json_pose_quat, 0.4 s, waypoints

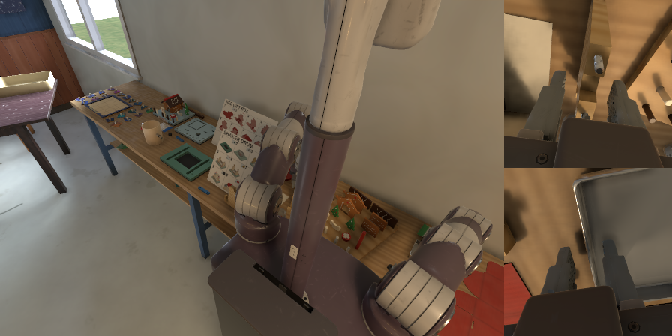R 566 -284 31, -1 0 -100, 100 -2 -1, 30. L 500 296 132, 0 0 -100, 0 -100 0, 44. Base. Camera -293 -94 993, 57 49 -65, 65 -76 0
{"right": {"position": [0.566, -0.284, 0.031], "rotation": [0.003, -0.714, -0.700, 0.001], "gripper": 0.030}, "left": {"position": [0.500, 0.296, 0.132], "rotation": [0.002, 1.000, 0.000, -0.002], "gripper": 0.044}, "base": [0.000, 0.000, 0.000]}

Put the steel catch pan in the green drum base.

{"right": {"position": [0.565, -0.284, 0.030], "rotation": [0.003, -0.714, -0.700, 0.000], "gripper": 0.000}, "left": {"position": [0.501, 0.296, 0.131], "rotation": [0.002, 1.000, 0.000, -0.001], "gripper": 0.004}}
